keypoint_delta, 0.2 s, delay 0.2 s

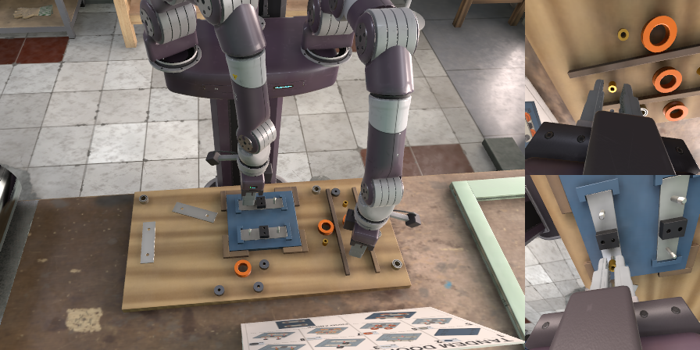R -11 835 584, -7 100 0, 10 0 -100, 11. L 244 850 464, 0 100 0, 29 0 96, 26. Base. Camera 899, 2 79 62, 100 -3 0

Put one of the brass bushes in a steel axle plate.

R492509499515500491513500513 L500500500501500500501500500 B500500500
